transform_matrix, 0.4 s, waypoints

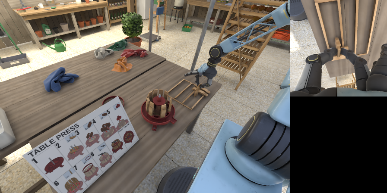R 404 -496 121, 12 -3 -99, 97 -23 12, 6, tips 0 -16 176, 30 124 157, 0 12 179, -30 125 157. Camera 219 372 744, 46 -55 -70, -76 -65 2
matrix: 0.232 0.965 0.119 0.404 0.973 -0.230 -0.029 -0.496 -0.001 0.122 -0.992 0.121; gripper: 0.006; thumb: 0.000 -0.016 0.176; index: 0.030 0.124 0.157; middle: 0.000 0.012 0.179; ring: -0.030 0.125 0.157

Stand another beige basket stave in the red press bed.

matrix: 0.207 0.972 0.115 0.404 0.978 -0.205 -0.024 -0.489 0.000 0.118 -0.993 0.143; gripper: 0.000; thumb: 0.000 0.010 0.161; index: 0.030 0.115 0.165; middle: 0.000 -0.028 0.153; ring: -0.030 0.114 0.165
